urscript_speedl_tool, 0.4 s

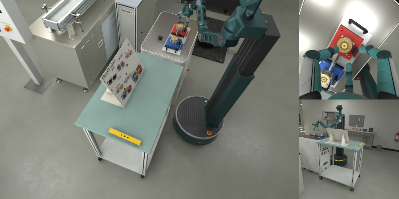R 371 1122 1613, -7 97 22, 94 14 -30, 58, tips 0 -38 151, 33 19 151, -31 18 151. Base. Camera 2128, 4 83 55, 100 -5 0

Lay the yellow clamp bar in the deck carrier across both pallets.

speedl(in_tool([-0.006, 0.066, -0.065, 0.12, 0.21, -0.07]), a=5)
rq_move(140)
set_thumb([0.000, 0.000, 0.000])
set_index([-0.003, -0.003, 0.002])
set_middle([0.000, 0.000, 0.000])
set_base([0.000, 0.000, 0.000])
